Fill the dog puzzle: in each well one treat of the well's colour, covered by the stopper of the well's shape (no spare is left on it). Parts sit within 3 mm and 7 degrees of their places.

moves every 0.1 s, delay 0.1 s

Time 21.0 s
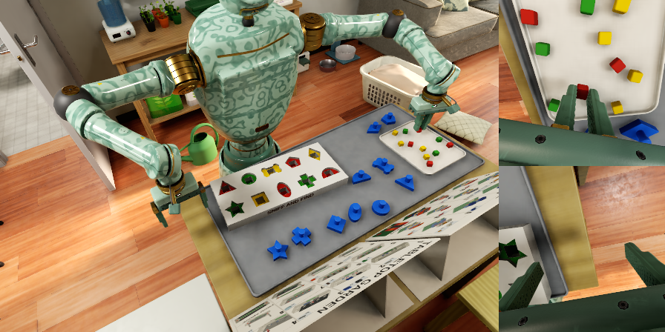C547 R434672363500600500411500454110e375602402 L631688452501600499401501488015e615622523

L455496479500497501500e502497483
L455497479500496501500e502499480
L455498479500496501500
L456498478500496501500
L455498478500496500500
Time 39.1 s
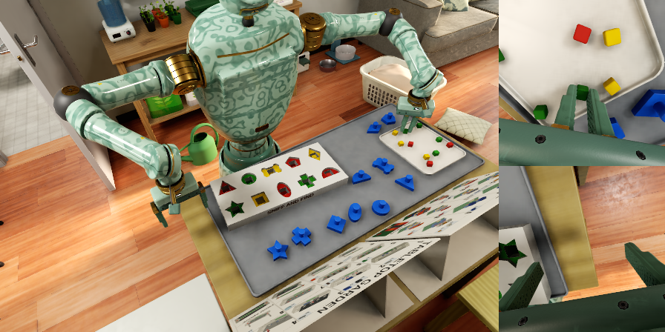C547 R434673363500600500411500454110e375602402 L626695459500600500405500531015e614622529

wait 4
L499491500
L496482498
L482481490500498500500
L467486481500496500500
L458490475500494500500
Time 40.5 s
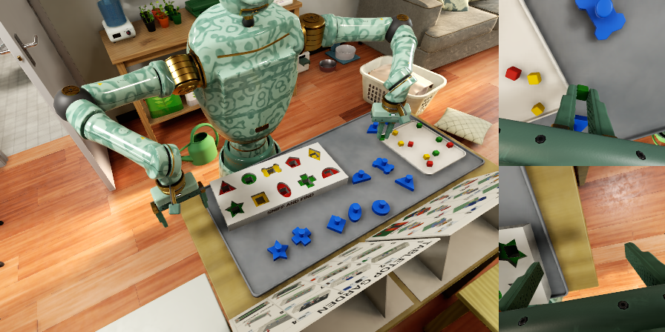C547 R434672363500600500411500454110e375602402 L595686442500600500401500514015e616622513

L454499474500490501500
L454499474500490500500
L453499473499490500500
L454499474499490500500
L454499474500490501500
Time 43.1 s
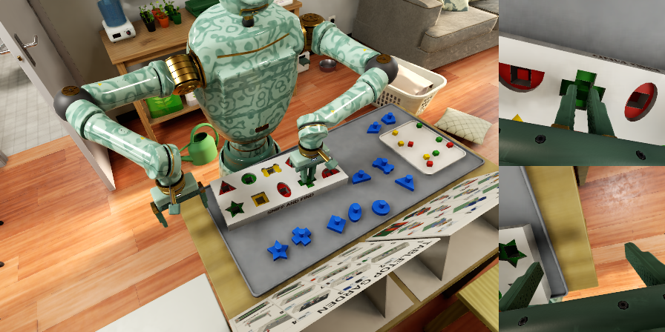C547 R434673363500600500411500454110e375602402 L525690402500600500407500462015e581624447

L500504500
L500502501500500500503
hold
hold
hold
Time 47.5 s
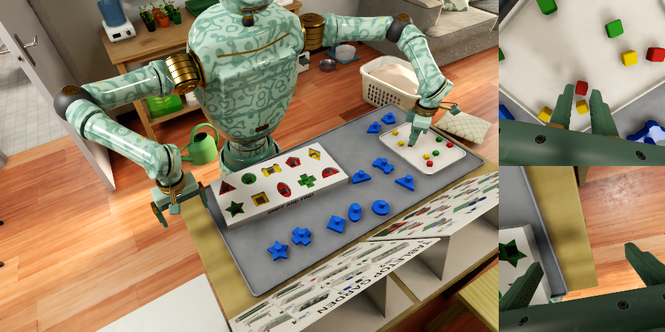C547 R434673363500600500411500454110e375602402 L624693442500600500457500410022e616621512

L499505501
hold
L500500500
L500499500500500500497
hold
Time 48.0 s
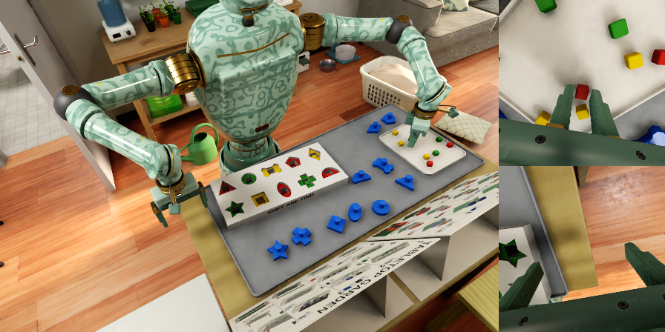C547 R434672363500600500411500454110e375602402 L624695442500600500458500409022e616622511

L500499500500500500497
hold
L500500500500500500497
hold
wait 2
L499490501
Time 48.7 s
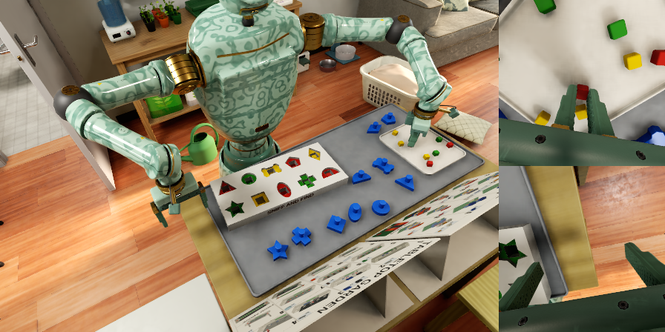C547 R434673363500600500411500454110e375602402 L624695441500600501458500409015e616622511

L496481500
L483478497500502500500
L468480495500504500500
L457486493500507500500
L451491492500509500500
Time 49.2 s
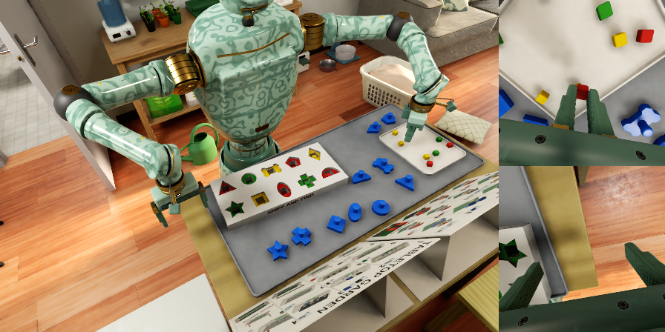C547 R434672363500600500411500454110e375602402 L616686440500600500455500411015e616619512

L448495492500510501500
L449498492500510501500e499496479
L449499492500510501500
L449499492500511501500
L448499492500511501500
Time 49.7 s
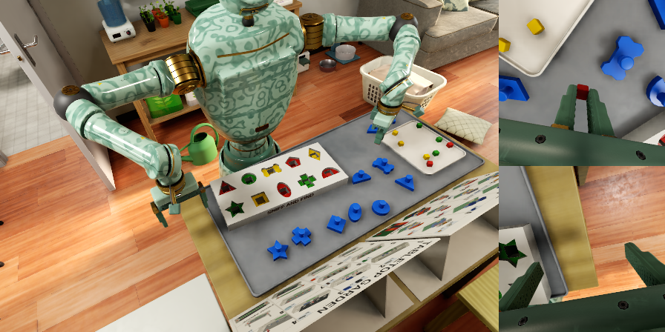C547 R434673363500600500411500454110e375602402 L586684435500600500437500422015e615618499

L448499491500511500500
L449499491500511500500
L450500492500510501500
L449500492499510501500
L449499492499511501500
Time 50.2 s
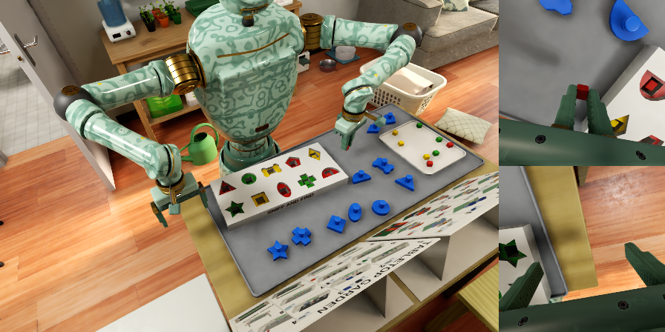C547 R434673363500600500411500454110e375602402 L560684431501600500424501435015e610618482

L449499492500511501500
L449500492500511500500
L450500492500510500500
L452500492500510501500
L459500493499509501500
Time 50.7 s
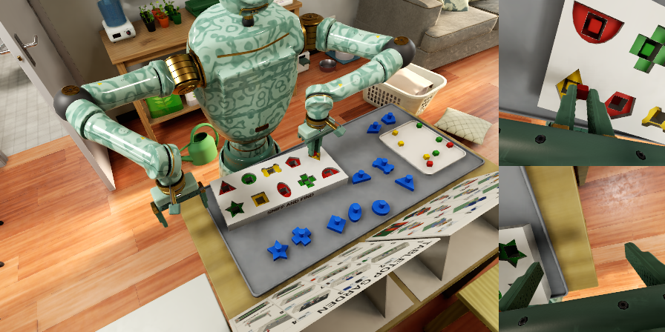C547 R434673363500600500411500454110e375602402 L531684426501600500412501452015e595617458

L468501495499507501500
L480502497500504501500e485507488
L489503498500503500500
L496502499
hold
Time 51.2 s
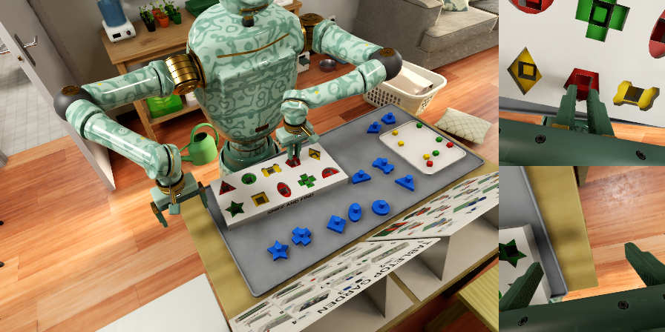C547 R434673363500600500411500454110e375602402 L516685424501600500407501463015e583619448

hold
hold
hold
hold
L501500501
hold
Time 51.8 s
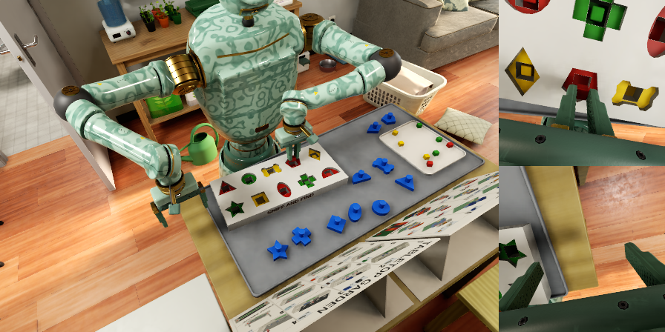C547 R434673363500600500411500454110e375602402 L516685424500600500407500463015e583619448

hold
hold
L500503500500499500500
L500507500
L500511500
L500512500
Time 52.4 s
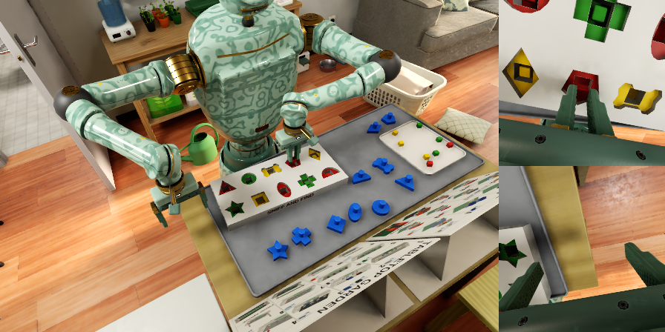C547 R434673363500600500411500454110e375602402 L516688424500600500408500462015e583620448

L500510500
L500507500
L500504501
L500502501500500500503
hold
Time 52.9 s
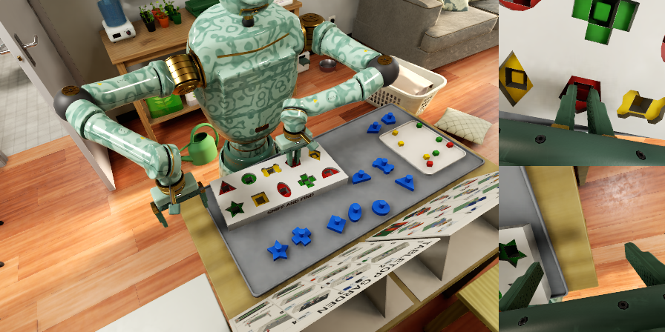C547 R434673363500600500411500454110e375602402 L516692424501600500408500462016e583624448

hold
hold
hold
L500499501500500500497
hold
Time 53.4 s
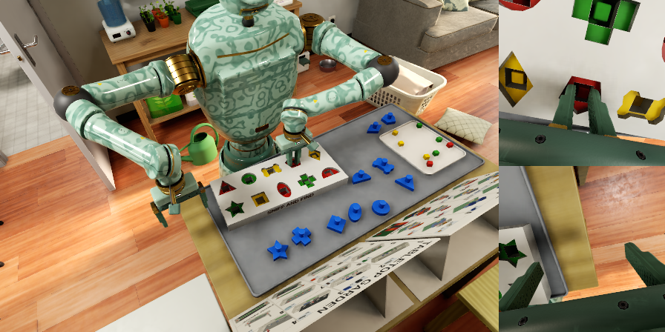C547 R434673363500600500411500454110e375602402 L516692424501600500408500462018e583624448

L500500500499500500497
hold
L500500500500500500497
hold
L499499501500500500497
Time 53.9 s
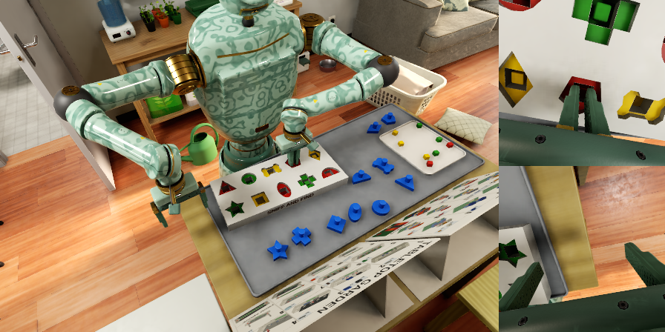C547 R434673363500600500411500454110e375602402 L516692423501600499408500462009e583624448

hold
L500499500500500499497
L500499500502500494500
L500498500504500488500
L499497500505499485500
